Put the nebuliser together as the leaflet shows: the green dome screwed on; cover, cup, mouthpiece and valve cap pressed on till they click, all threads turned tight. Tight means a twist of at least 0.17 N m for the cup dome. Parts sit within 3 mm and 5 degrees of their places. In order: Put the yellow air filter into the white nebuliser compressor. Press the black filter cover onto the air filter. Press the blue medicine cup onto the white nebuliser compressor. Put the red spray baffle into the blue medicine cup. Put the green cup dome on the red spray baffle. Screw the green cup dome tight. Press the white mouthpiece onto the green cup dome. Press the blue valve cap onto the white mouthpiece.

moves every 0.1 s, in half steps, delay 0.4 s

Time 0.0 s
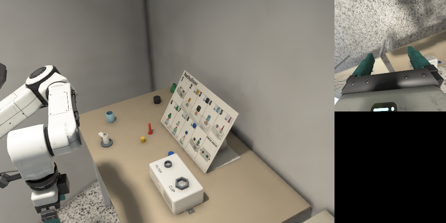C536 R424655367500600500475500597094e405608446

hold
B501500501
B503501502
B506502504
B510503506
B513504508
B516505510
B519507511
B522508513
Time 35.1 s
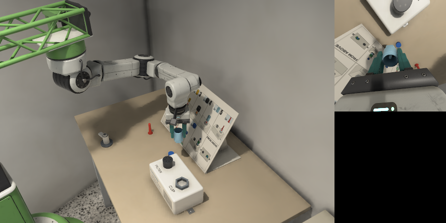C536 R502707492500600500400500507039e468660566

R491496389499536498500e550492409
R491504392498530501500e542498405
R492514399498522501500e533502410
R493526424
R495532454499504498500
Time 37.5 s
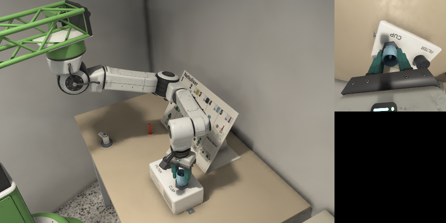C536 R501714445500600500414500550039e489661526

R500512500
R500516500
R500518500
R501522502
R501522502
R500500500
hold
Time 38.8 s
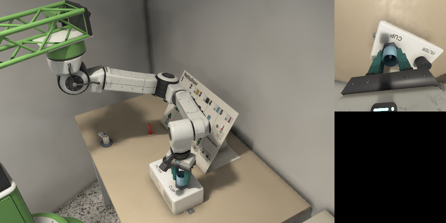C536 R501716445500600500414500550039e489662526

hold
hold
hold
R500498500502500499513
hold
hold
R501498502500500500500
R500498500
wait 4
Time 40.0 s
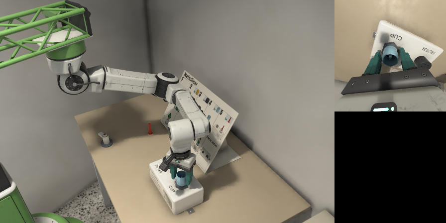C536 R501715445501600501413500550052e489662526

hold
R498500501
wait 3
R500472500
R498444501500500500485
R493436517
R489446539e497472537
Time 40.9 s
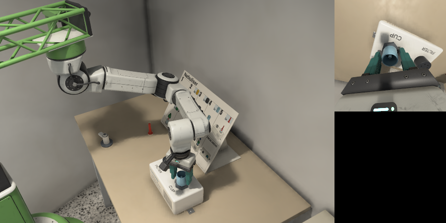C536 R501715445501600501414500550052e489662526

R482466568e488462569
R474486592500502500500e473466595
R467504603e459486602
R467512603501502502500e449502600
R467514603501502502500e439508598
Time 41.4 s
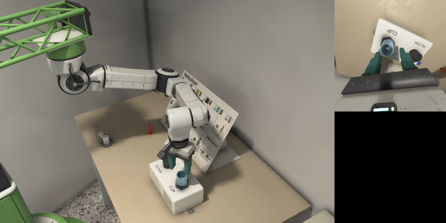C536 R500704449501600500414501550048e489657530

R466512604e429510596
R464512602501502502500e421510595
R463514601e416504589
R463514601500502500500e406500584
R463512601e396496582
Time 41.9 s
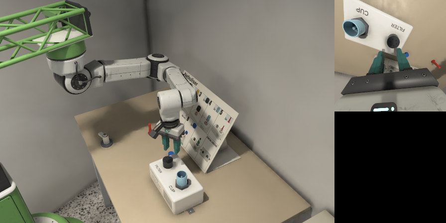C536 R492704475501600500414501552037e478654556

R463512601500502503500
R462514602
R462516602501502502500
R463518601e375490548
R463522598500502500500e376486537
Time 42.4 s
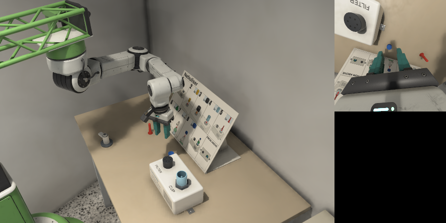C536 R482708503501600500415501553037e453655580

R462530597500502500500e378490524
R465540591e386512509
R470548579e401526499
R481550554
R488546529
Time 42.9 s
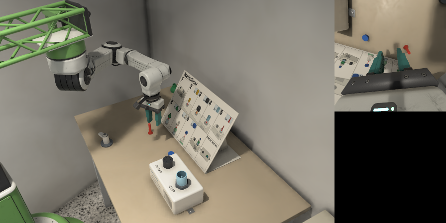C536 R471713532500600500416500555037e414653595

R496528511501502502500
R500508503
R500500500
hold
hold
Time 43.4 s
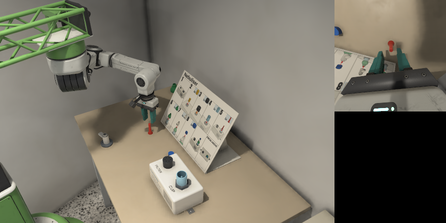C536 R466726547500600500417500555037e398658594

hold
R500514497500498500495
R499528496499498498489
R497532497
R499528498
R499518498
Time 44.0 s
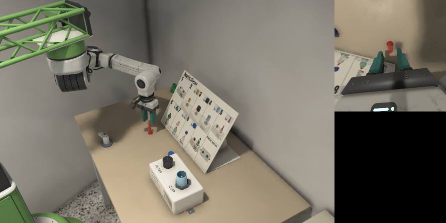C536 R466726548500600500417500556037e398658594

hold
R500500500
R500498500500500500474
hold
hold
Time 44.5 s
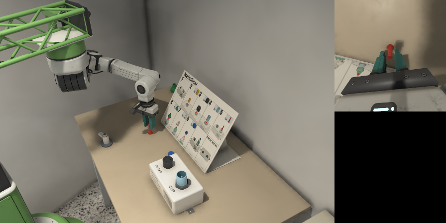C536 R465733547500600500416500555026e397663593

hold
hold
hold
R505478488
R510456472500502500500
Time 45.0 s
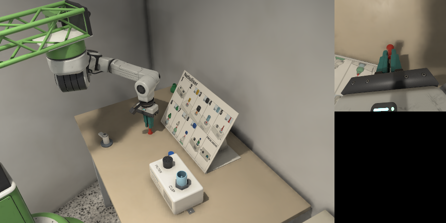C536 R465733547500600500416500555011e397663593

R519442449502506499500e563478506
R526436427500510500500
R530436413501514502500
R530438410500516500500
R532440409500516500500
R533440407498516501500e627478466
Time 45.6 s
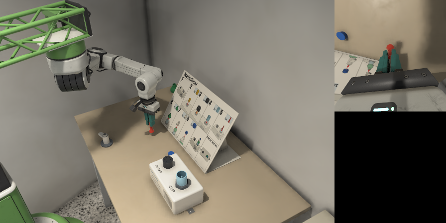C536 R468723539501600500418501557011e404660594

R534444405498516501500e628474455
R532448403500516500500e624476445
R534454402500518500500e620478433
R535458400500518500500e614468424
R536464398500516500500e608448420
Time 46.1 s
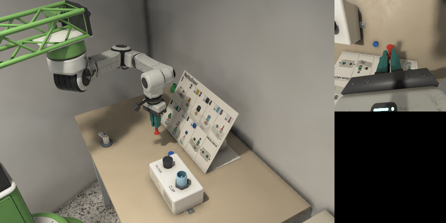C536 R477707515500600500427500569011e435656589

R537470396499516498500e595446417
R539476395499516498500e584466408
R537482393499516498500e575484400
R537488393499516498500e565490395
R537494393498516501500e555492399
